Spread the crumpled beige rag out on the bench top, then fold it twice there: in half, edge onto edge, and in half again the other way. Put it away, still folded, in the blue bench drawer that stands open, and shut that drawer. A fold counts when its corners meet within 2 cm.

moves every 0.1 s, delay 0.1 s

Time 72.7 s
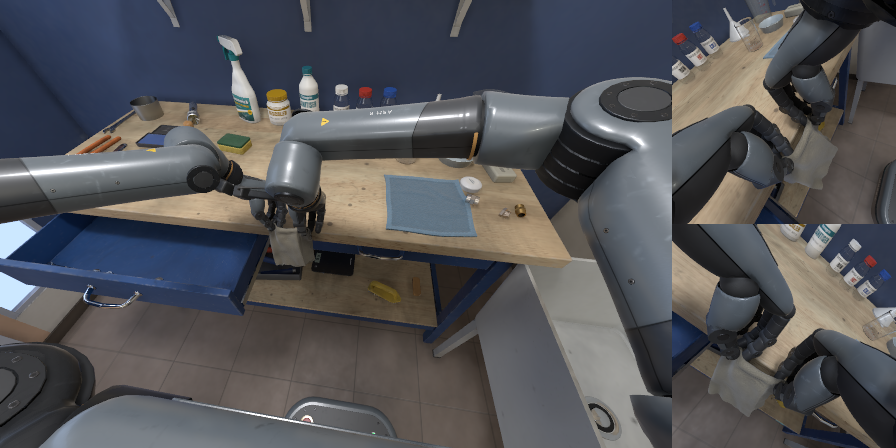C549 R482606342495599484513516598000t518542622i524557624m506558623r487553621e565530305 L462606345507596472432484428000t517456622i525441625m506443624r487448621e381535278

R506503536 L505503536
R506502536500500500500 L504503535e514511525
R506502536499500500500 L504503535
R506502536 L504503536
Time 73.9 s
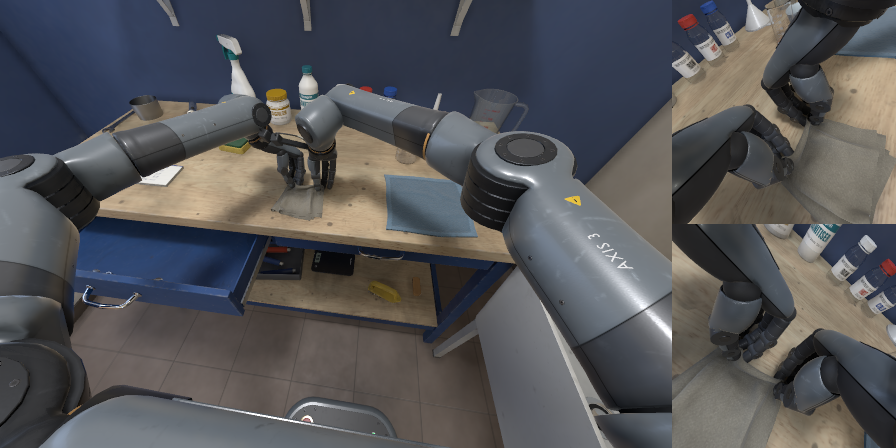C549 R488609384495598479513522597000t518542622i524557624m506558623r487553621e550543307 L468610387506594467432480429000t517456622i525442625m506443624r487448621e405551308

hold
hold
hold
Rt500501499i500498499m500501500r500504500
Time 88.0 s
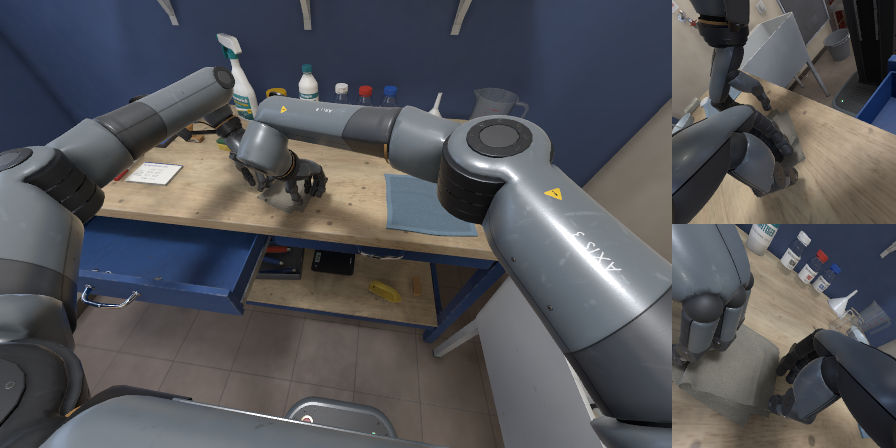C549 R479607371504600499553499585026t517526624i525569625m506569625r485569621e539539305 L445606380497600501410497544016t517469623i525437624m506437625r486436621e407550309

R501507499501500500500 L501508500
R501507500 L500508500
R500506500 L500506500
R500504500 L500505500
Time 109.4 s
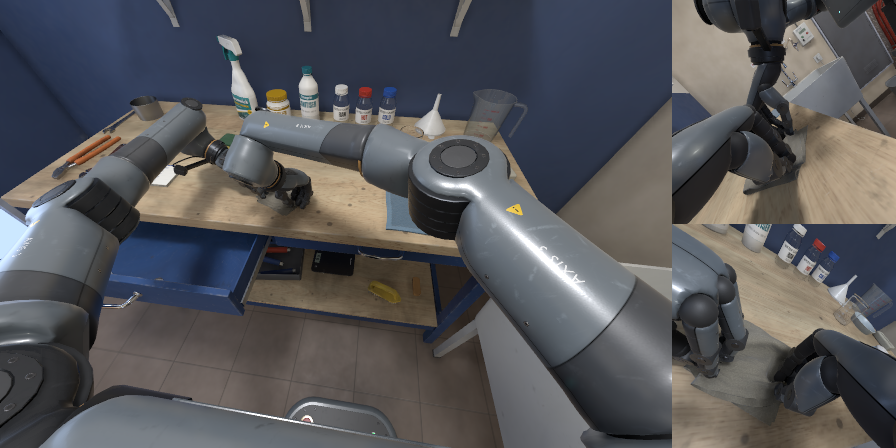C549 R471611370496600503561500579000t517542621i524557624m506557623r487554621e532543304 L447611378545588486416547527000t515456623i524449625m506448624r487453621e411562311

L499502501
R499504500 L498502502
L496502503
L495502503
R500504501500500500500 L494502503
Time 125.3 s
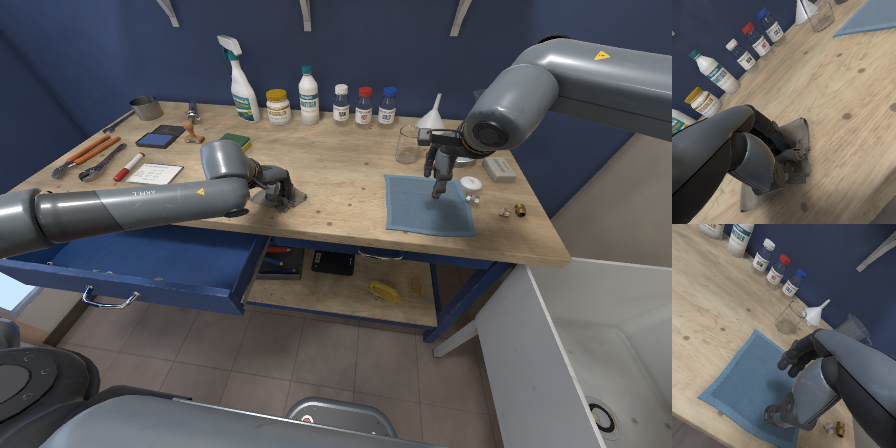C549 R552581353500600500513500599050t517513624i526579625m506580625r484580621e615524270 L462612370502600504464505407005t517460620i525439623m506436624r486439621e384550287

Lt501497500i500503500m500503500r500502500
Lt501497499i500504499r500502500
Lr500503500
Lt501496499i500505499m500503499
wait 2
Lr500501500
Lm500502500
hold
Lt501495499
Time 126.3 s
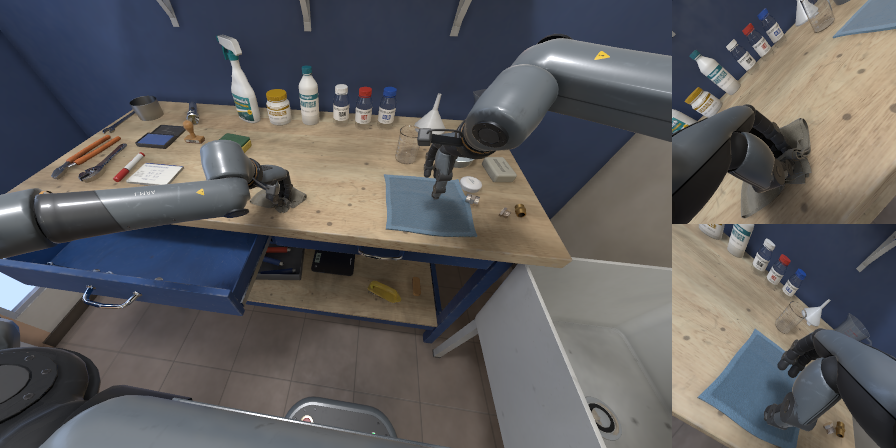C549 R552581353500600500513500599050t517513624i526579625m506580625r484580621e615524270 L462612370502600504464505407002t517458621i525440624m506439624r487444621e385550287

Li500505499r500501500
Lm500503499
Li500506498
L498498498t501494498r500501500
L497486497m500503499
L494474495500502500500
L490466492500506500500
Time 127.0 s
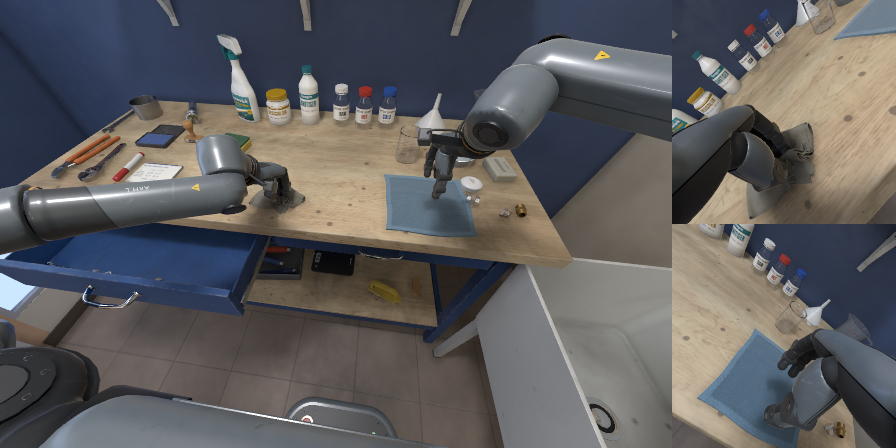C549 R552581353500600500513500599050t517513624i526579625m506580625r484580621e615524269 L461608369502600503464504407001t517459621i525441624m506441624r487445621e384548286

L486468489500511500500
L482473488501515500500
L479480488500517499500
L478482489500518499500
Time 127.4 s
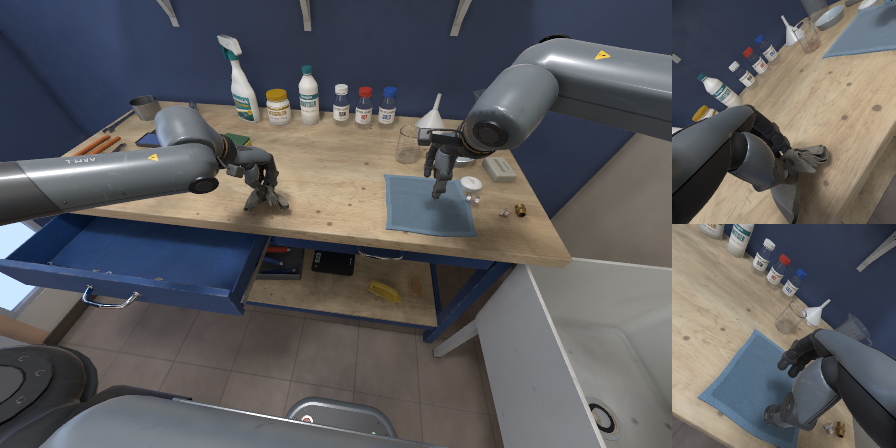C549 R552581353500600500513500599050t517513624i526579625m506580625r484580621e615524269 L455595364503600504448505415001t518459622i525441624m506441624r487445621e380537277

L478483489500518499500
L479483488501518499500
L479485486500518499500
L477486486500518499500
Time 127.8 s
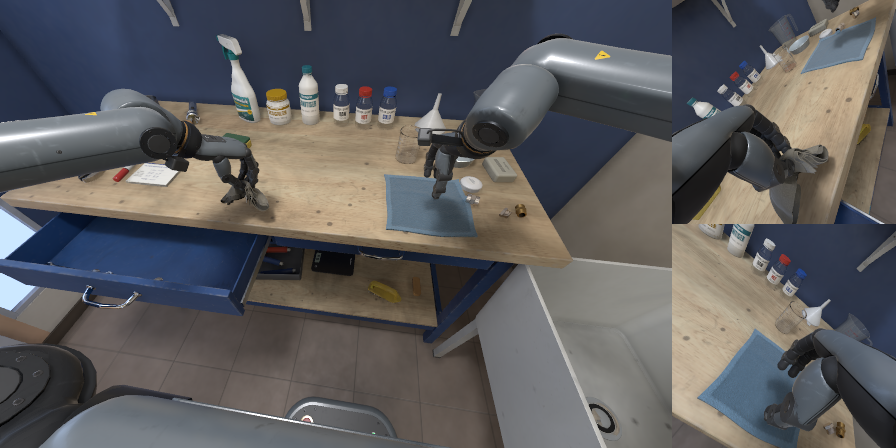C549 R552581353500600500513500599050t517513624i526579625m506580625r484580621e615524269 L445588359505600504427507432001t518459622i525441624m506441624r487445621e379528267

L476489485500518499500
L475491483500518499500
L474495481500518498500
L472498479500518498500
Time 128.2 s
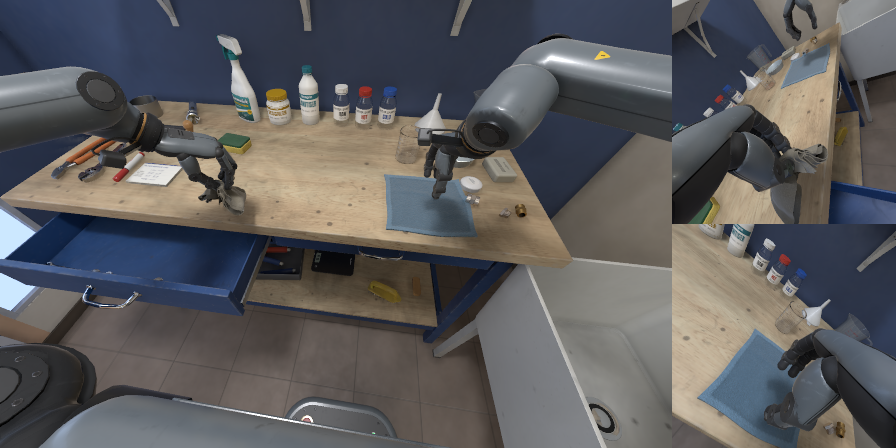C549 R552581353500600500513500599050t517513624i526579625m506580625r484580621e615524269 L435583352508600504412509453001t518459622i525441624m506441623r487445621e379523261

L470501477499518499500
L469504475499518498500
L469509475499518498500
L471514476499518498500
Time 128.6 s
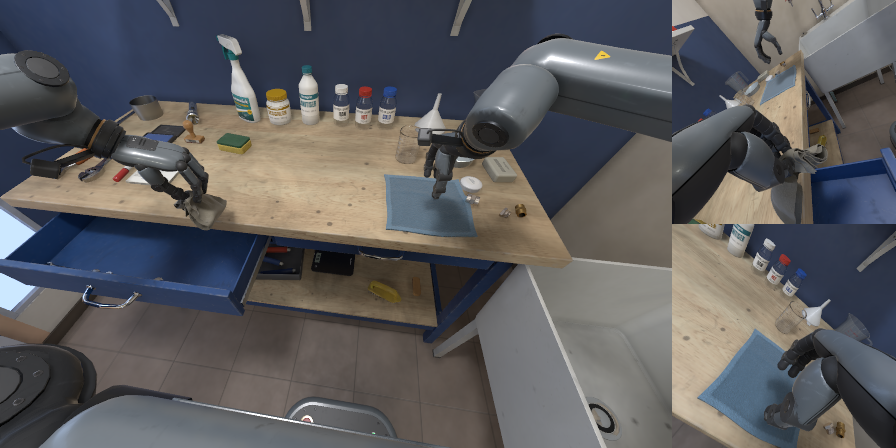C549 R552581353500600500513500599050t517513624i526579625m506580625r484580621e615524269 L423584342512599502403512478001t518458621i525441624m506441623r487445621e379520255

L476523481499518498500
L482533486499517498500
L488533491499514498500
L493527494499510498500
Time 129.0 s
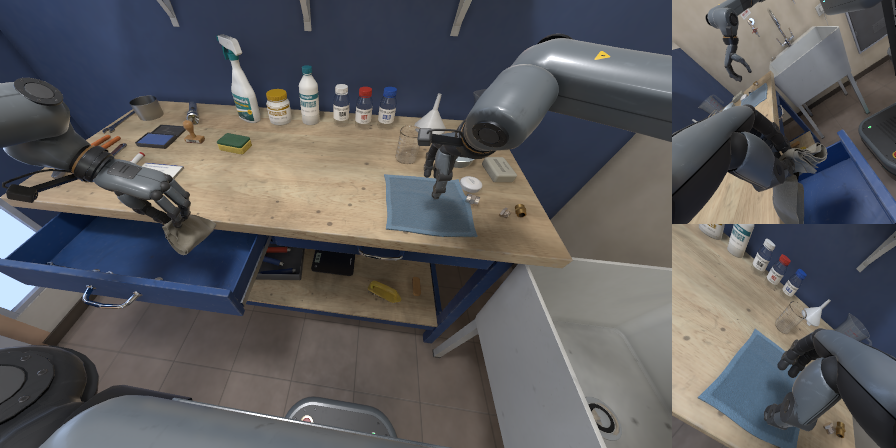C549 R552581353500600500513500599050t517513624i526579625m506580625r484580621e615524269 L414594335516599499401516503001t518458621i525441624m506441623r487445621e379522257

L497516497499506499500
L499506498
hold
hold
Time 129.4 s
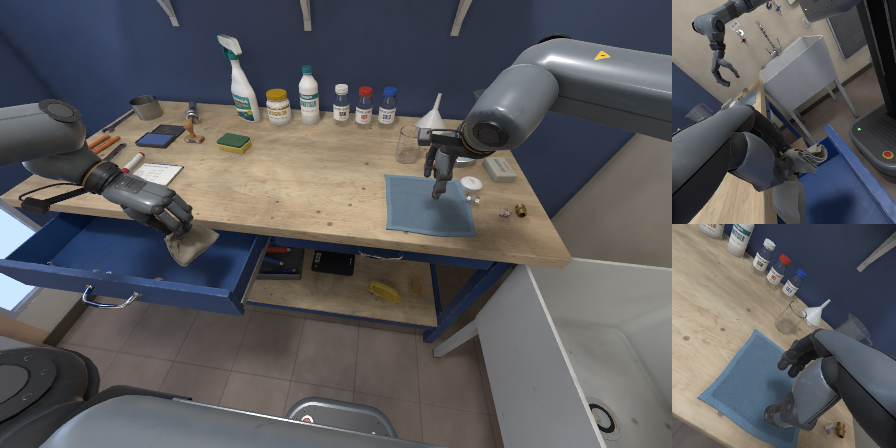C549 R552581353500600500513500599050t517513624i526579625m506580625r484580621e615524269 L412600333517598497402518510001t518458621i525441624m506441623r487445621e378525261

hold
R500500500
hold
L500501500
L503510502501500503500
L508523505501500506500
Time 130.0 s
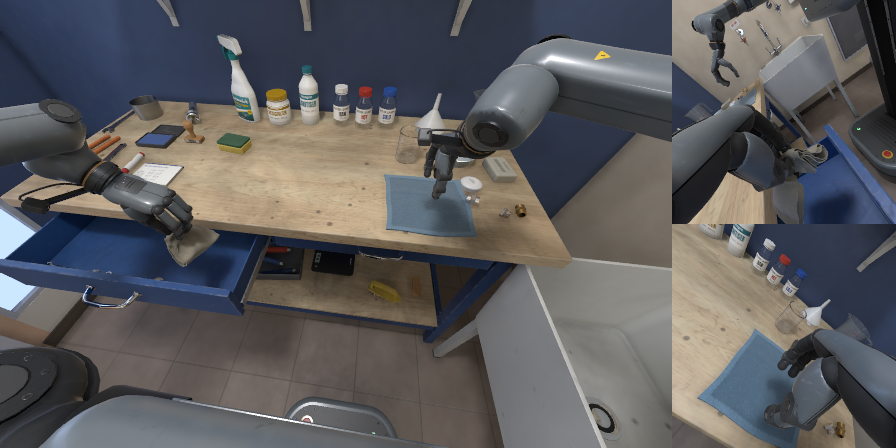C549 R552581353500600500513500599050t517513624i526579625m506580625r484580621e615524269 L412600334516599497402517510001t518458621i525441624m506441623r487445621e378525261

L512535507502500509500
L513542509503500512500
L512544506503500514500
L509543503502499515500
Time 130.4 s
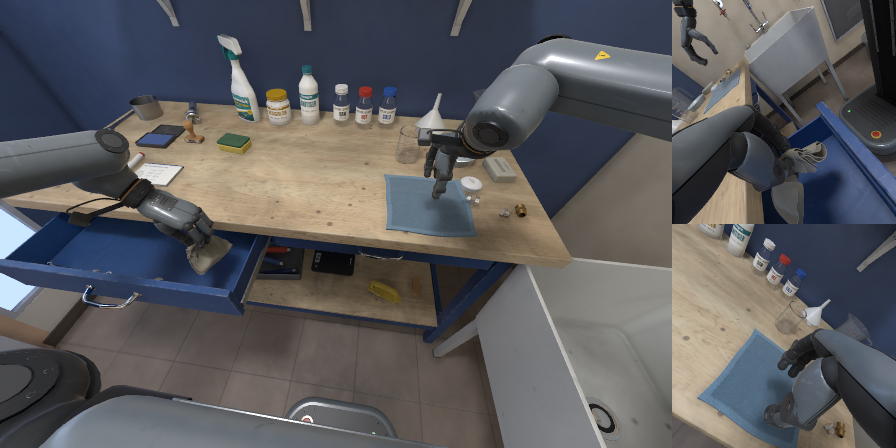C549 R552581353500600500513500599050t517513624i526579625m506580625r484580621e615524269 L417616337501600499401502510001t518459622i525441624m506441623r487445621e378530265

L502539498502498512500
L494535494502498508500e500505504
L485529492501497504500
L480525491500497501500
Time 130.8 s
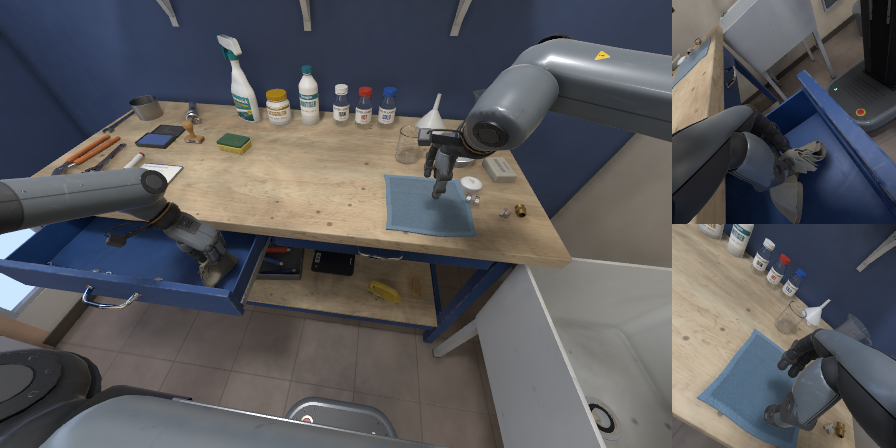C549 R552581353500600500513500599050t517513624i526579625m506580625r484580621e615524269 L414634335486599501401486507001t518459622i525441624m506442623r487445621e378535270

L475522491500496500500
L473518494501496499500
L473514496500497498500
L474511498500498497500
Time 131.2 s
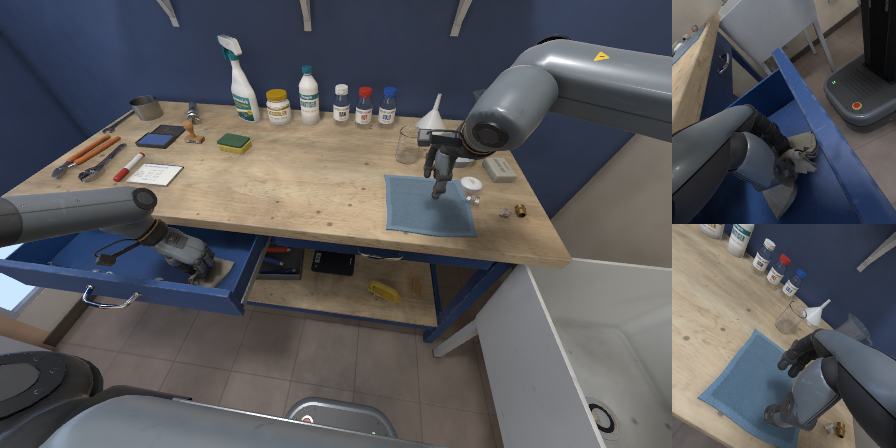C549 R552581353500600500513500599050t517513624i526579625m506580625r484580621e615524269 L405642333487599500401487502001t518459622i525441624m506442623r487445621e378536269

L477508500500498496500
L480506500500499496500
L487504500
hold
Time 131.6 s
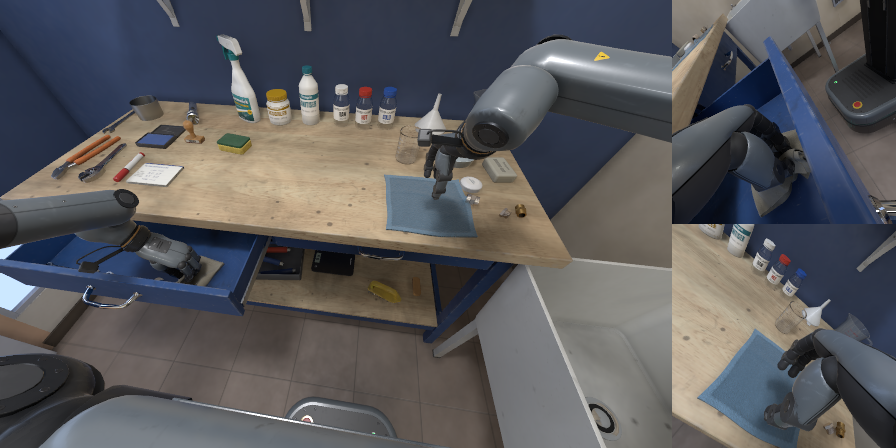C549 R552581353500600500513500599050t517513624i526579625m506580625r484580621e615524269 L395645332492600500400492500001t518459622i525441624m506442623r487445621e377539269

hold
L501499500
hold
hold
Lt500496498i500504499m500501500r500499500
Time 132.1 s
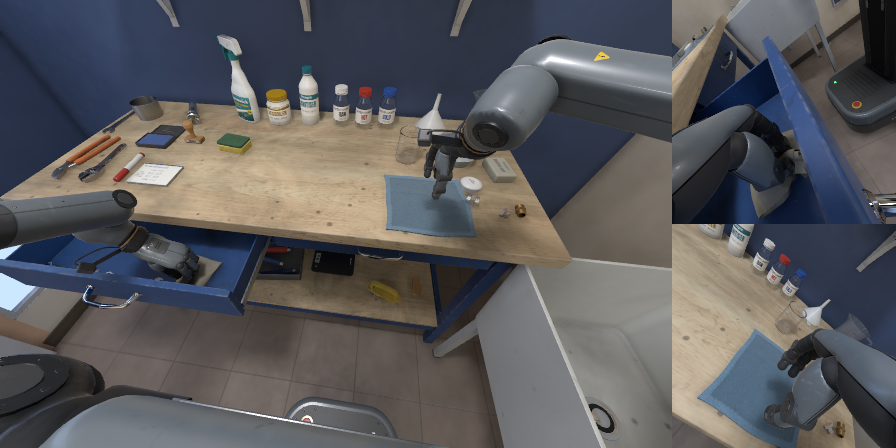C549 R552581353500600500513500599050t517513624i526579625m506580625r484580621e615524269 L395645332492600500400492500001t518459622i525441624m506442623r487445621e377539269

Lt500504500i500498500m500496500r499494501
Lt499514502i501491501m500490501r499491500
Lt499518502i501488501m500488501r499486500
Lt499516502r499490499
Lr499492500
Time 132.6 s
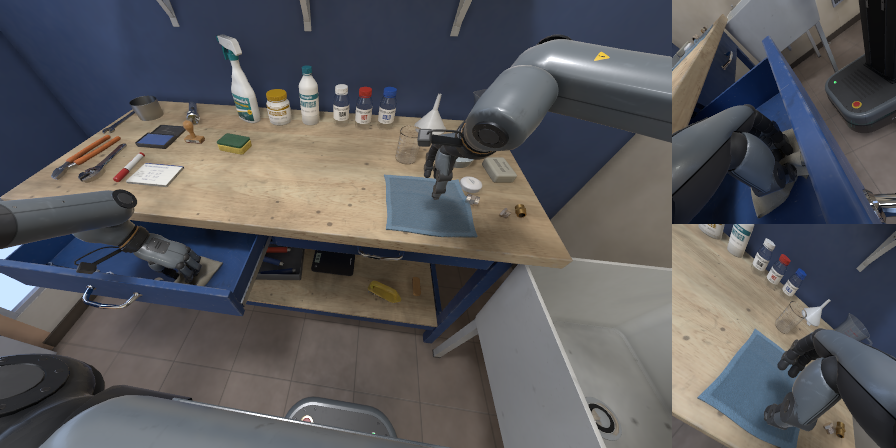C549 R552581353500600500513500599050t517513624i526579625m506580625r484580621e615524269 L395645332492600500400492500019t517469623i525434624m506433624r486436621e377539269

Lt500503500r500497500
hold
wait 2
L500495500
L498485501
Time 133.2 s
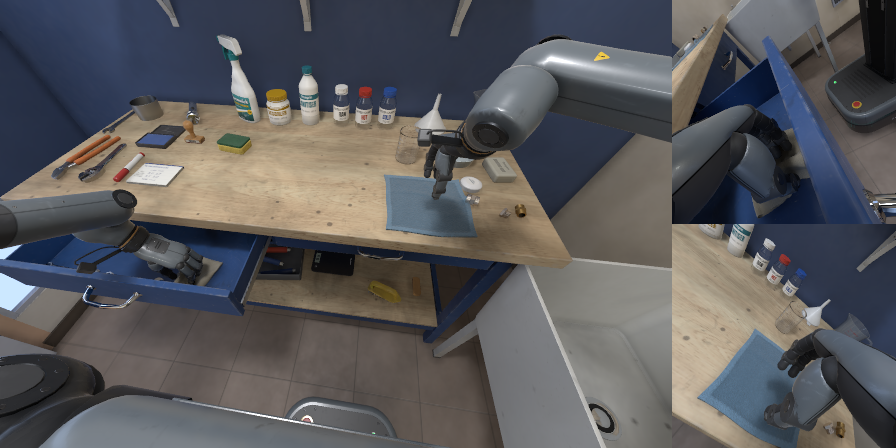C549 R552581353500600500513500599050t517513624i526579625m506580625r484580621e615524269 L395645332492600500400492500031t517477623i526429625m506429625r485429621e377539269

L497475501500499499500i500501500m500501500r500501500
L496468500500499498500
L497464500500500495500t500496500i500504500m500504500r500504500
L496459501500500492500i500502500m500501500
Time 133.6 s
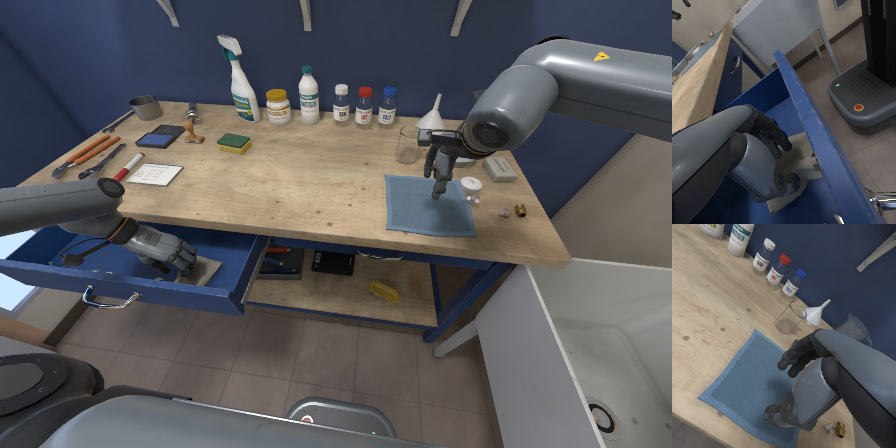C549 R552581353500600500513500599050t517513624i526579625m506580625r484580621e615524269 L394636333494600500400494499031t517477623i526430625m506430625r485430621e377534266

L495457501500500490500t500499500i500502500m500501500r500501500
L495457500499500489500t500496500i500504500m500505500r500504500
L496464500499500491500i499505500m500505500r500505500
L497474500500500493500i500505500m500505500
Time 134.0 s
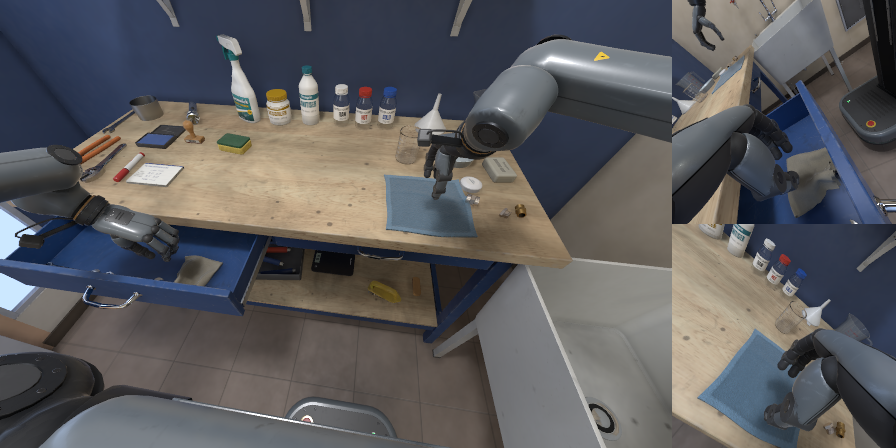C549 R552581353500600500513500599050t517513624i526579625m506580625r484580621e615524269 L393618333507600501400507499025t517474623i525433625m506432625r486433621e378528262

L498485500500500495500t500496500m500503500
L499493500i500502499
Lt500500501i500501500
Lt500499500i500501500
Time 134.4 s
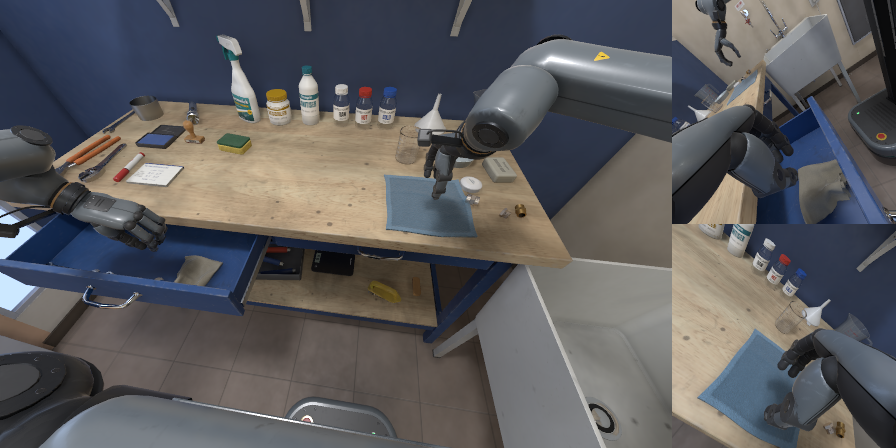C549 R552581353500600500513500599050t517513624i526579625m506580625r484580621e615524269 L392610333514599501401514499015t517469623i525438625m506437625r486437621e378527261

Li500499500
L502505500500501501500
L507516500500502502500
L512527501500503504500
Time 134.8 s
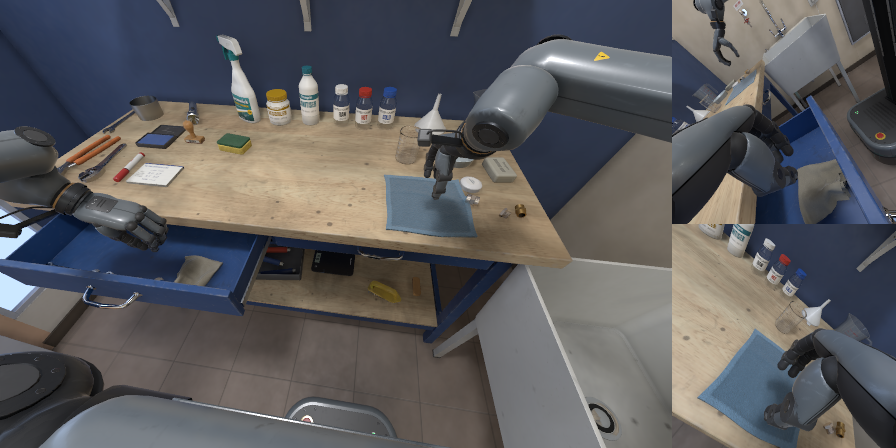C549 R552581353500600500513500599050t517513624i526579625m506580625r484580621e615524269 L393611333513599501401513500014t517468623i525438624m506438625r486437621e378527261

L516537501500503505500
L517541501500503506500
L516540501500503505500
L512536501501503504500
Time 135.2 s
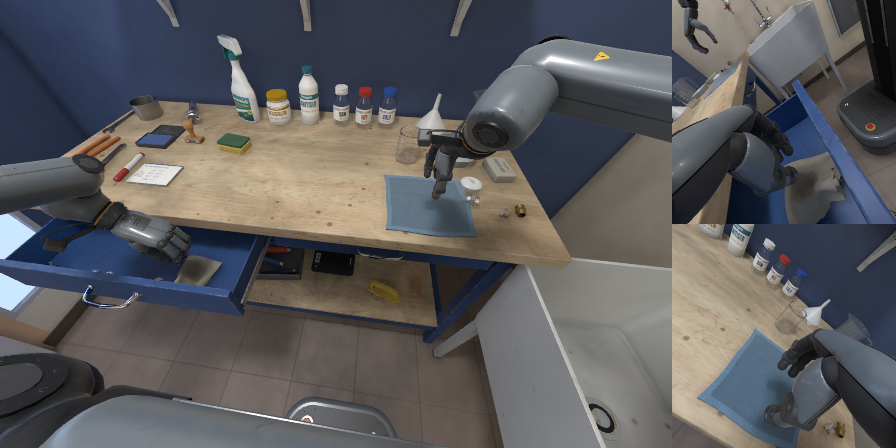C549 R552581353500600500513500599050t517513624i526579625m506580625r484580621e615524269 L399627333506600500400506505014t517468623i525437624m506438625r486437621e377532265

L509533500e502512514
L506529500e502512512
L504523502
L502516500
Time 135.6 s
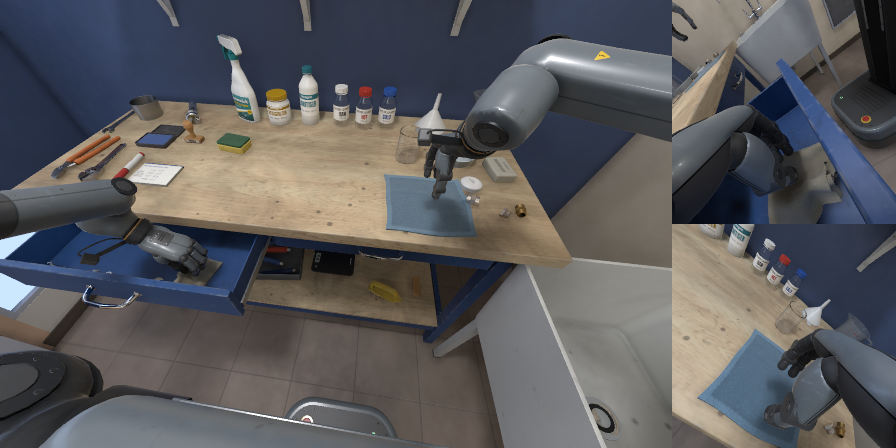C549 R552581353500600500513500599050t517513624i526579625m506580625r484580621e615524269 L403641334504600500400504507014t517468623i525437624m506438625r486437621e378538271

L501507500
hold
hold
hold
L500501500
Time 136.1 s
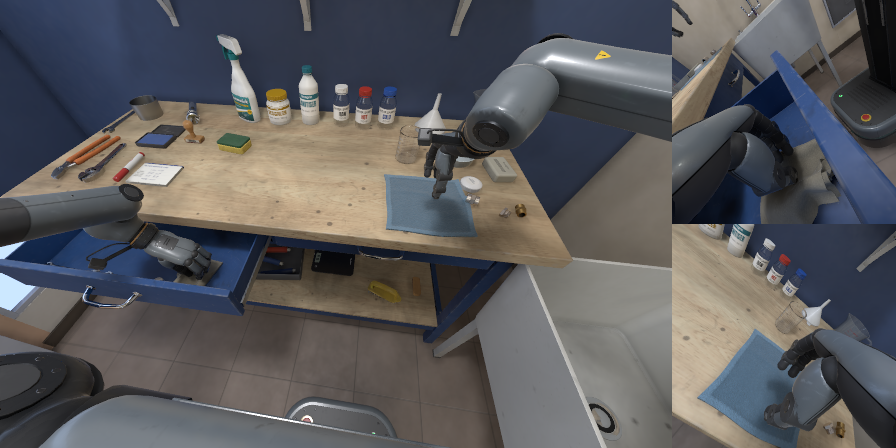C549 R552581353500600500513500599050t517513624i526579625m506580625r484580621e615524269 L403644334504600500400504507014t517468623i525437624m506438625r486437621e378541272

L500503500
L500503500
L500502500
hold
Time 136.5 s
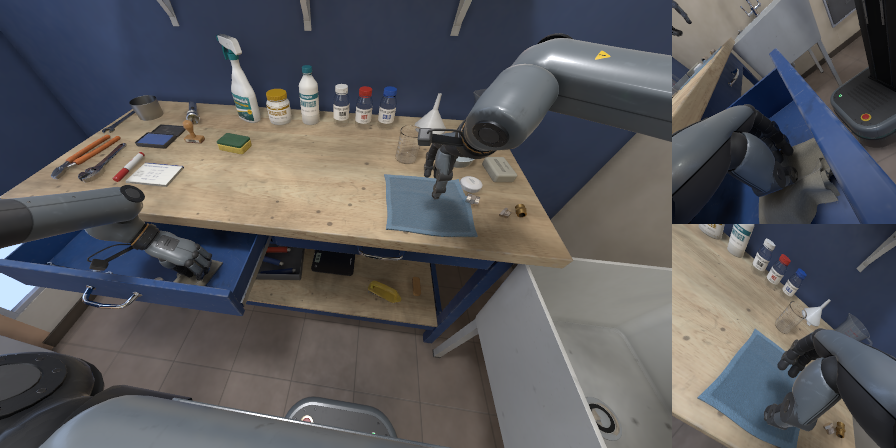C549 R552581353500600500513500599050t517513624i526579625m506580625r484580621e615524269 L403645334504600500400504507014t517468623i525437624m506438625r486437621e378542273

L500501499
L500502499
L500502500
hold
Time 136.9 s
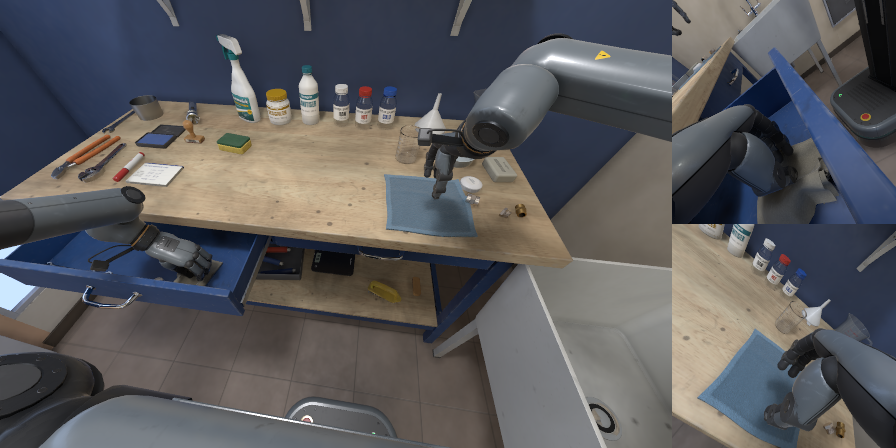C549 R552581353500600500513500599050t517513624i526579625m506580625r484580621e615524269 L403646334504600500400504507014t517468623i525437624m506438625r486437621e378542273

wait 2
L500501500
hold
L500502500
hold
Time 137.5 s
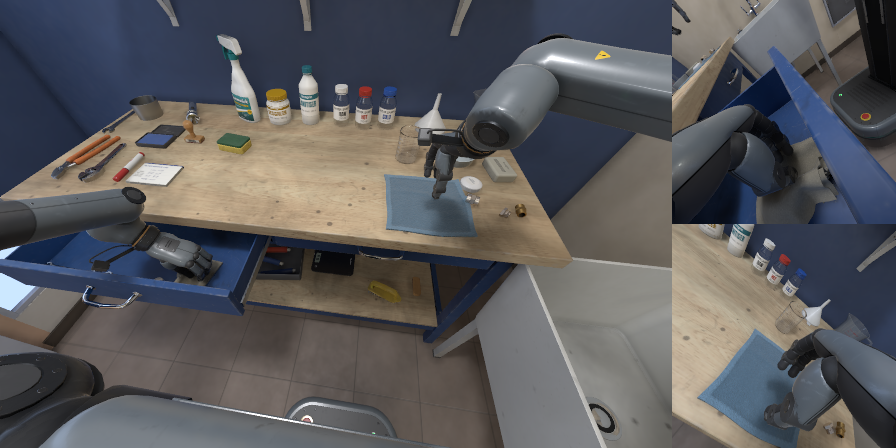C549 R552581353500600500513500599050t517513624i526579625m506580625r484580621e615524269 L403646334504600500400504507014t517468623i525437624m506438625r486437621e378543273

hold
hold
L500501499
L500502500
L501503500
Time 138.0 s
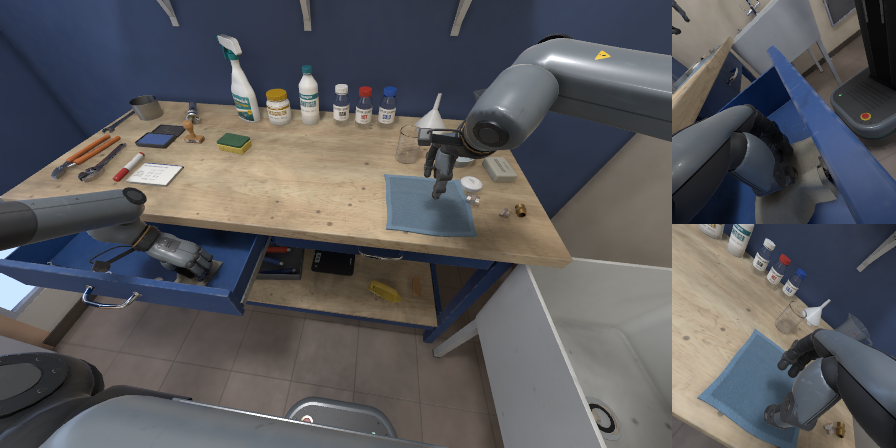C549 R552581353500600500513500599050t517513624i526579625m506580625r484580621e615524269 L403647334504600500400504507014t517468623i525437624m506438625r486437621e378543273

hold
L500502500
L500502500
L500502500
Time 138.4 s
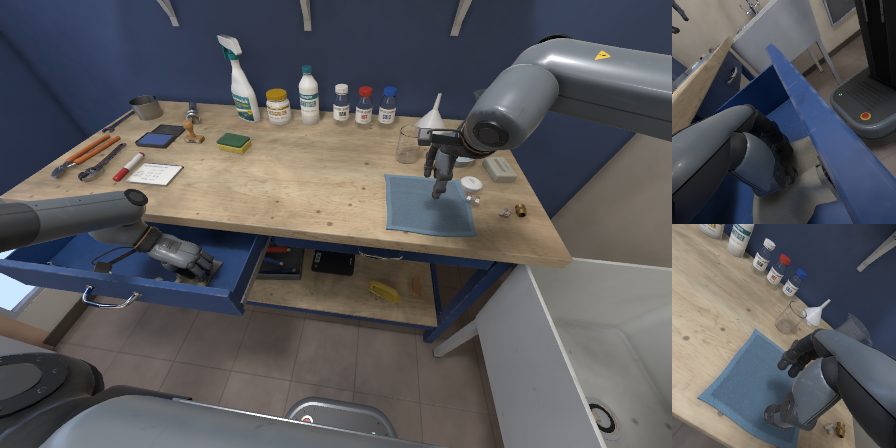C549 R552581353500600500513500599050t517513624i526579625m506580625r484580621e615524269 L403648334504600500400504507014t517468623i525437624m506438625r486437621e378543274

L500502500
L500502500
L500502500
hold
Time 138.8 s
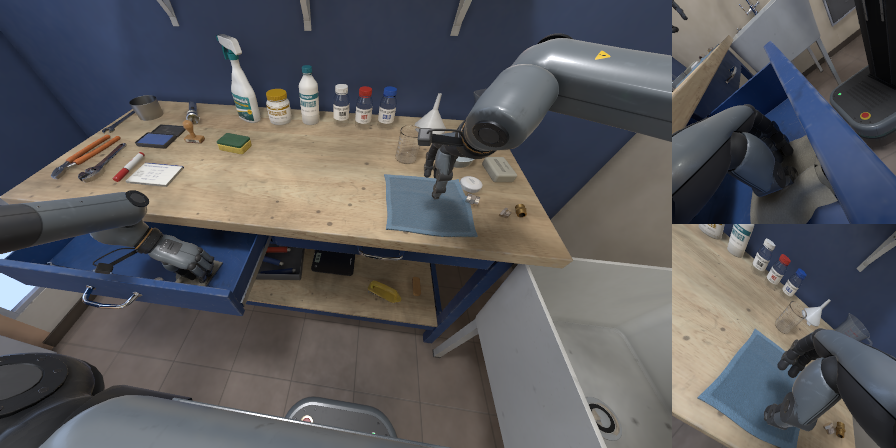C549 R552581353500600500513500599050t517513624i526579625m506580625r484580621e615524269 L403649334504600500400504507014t517468623i525437624m506438625r486437621e378544274

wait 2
L500501500t500501500
L501501500
L502501501
L504501503
L506501505
